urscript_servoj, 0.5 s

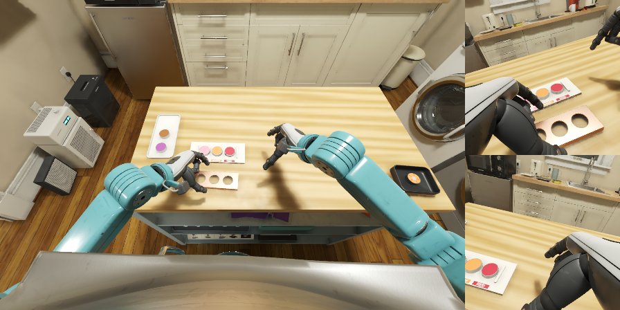R joints 21 33 -38 127 17 -73 72, 437 -93 96, 8 49 -87, 99 -16 0, 72, tips 16 -12 123, 15 106 124, 6 44 74. L joints -2 26 -26 133 16 -67 50, 364 91 56, 1 -50 -87, -100 -1 0, 49, tips 15 -3 124, 15 -90 125, 6 -43 74. Torso joints 354. Camera 122 2 556, 53 2 -85, 3 -100 0
servoj([0.3683, 0.5696, -0.6682, 2.2175, 0.2980, -1.2715, 1.2571]) # right
rq_move(64) # right
set_thumb([0.016, -0.012, 0.123]) # right
set_index([0.015, 0.106, 0.124]) # right
set_middle([0.006, 0.044, 0.074]) # right
servoj([-0.0282, 0.4521, -0.4546, 2.3159, 0.2804, -1.1681, 0.8808]) # left
rq_move(126) # left
set_thumb([0.015, -0.003, 0.124]) # left
set_index([0.015, -0.090, 0.125]) # left
set_middle([0.006, -0.043, 0.074]) # left
set_torso([0.354])

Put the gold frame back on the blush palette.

servoj([0.3828, 0.5528, -0.6801, 2.2097, 0.2967, -1.2822, 1.2497]) # right
rq_move(65) # right
set_index([0.015, 0.106, 0.123]) # right
servoj([-0.0283, 0.4523, -0.4543, 2.3158, 0.2812, -1.1676, 0.8808]) # left
rq_move(127) # left
set_index([0.015, -0.089, 0.125]) # left
